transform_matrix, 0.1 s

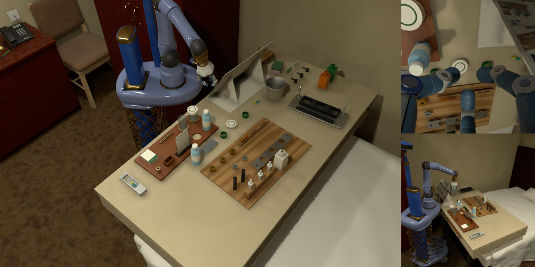R 308 -200 1136, 17 17 -97, 90 38 23, 23, tips 0 -19 146, 17 10 146, -17 10 146. Base. Camera 484 -1623 2332, -11 66 -74, 99 11 -5
matrix: -0.405 0.898 0.173 0.308 0.910 0.378 0.171 -0.200 0.088 0.227 -0.970 1.136; gripper: 0.023; thumb: 0.000 -0.019 0.146; index: 0.017 0.010 0.146; middle: -0.017 0.010 0.146
base: 0.000 0.000 0.000

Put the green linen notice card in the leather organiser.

matrix: -0.407 0.896 0.175 0.333 0.908 0.377 0.183 -0.145 0.098 0.233 -0.967 1.154
